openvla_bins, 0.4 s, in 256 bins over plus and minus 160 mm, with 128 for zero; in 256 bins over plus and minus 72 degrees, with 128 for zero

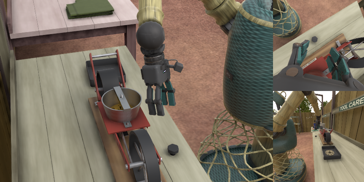R 83 47 1136, 18 93 33, -53 37 -76, 67. Camera 861, 0 -83 -55

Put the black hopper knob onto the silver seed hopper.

150 166 142 142 102 127 163
